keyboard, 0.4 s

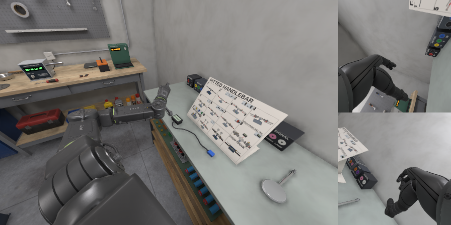R 512 310 34, 30 77 56, 37 -64 67, 31, tips 12 9 91, 13 69 91, 5 36 62, -8 34 55, -18 32 50. L -31 354 622, -20 46 87, -48 73 -50, 74, tips 12 5 105, 20 -81 107, 5 -83 105, -9 -34 56, -18 -33 50. Base. Head 43 40. Camera 551, 0 64 77, 100 0 0

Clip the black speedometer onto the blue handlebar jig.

R> x1 L> d18 f26 s12 k14 e7 j1 x8 thumb 0 -1 0 index 0 1 0 middle 0 3 0
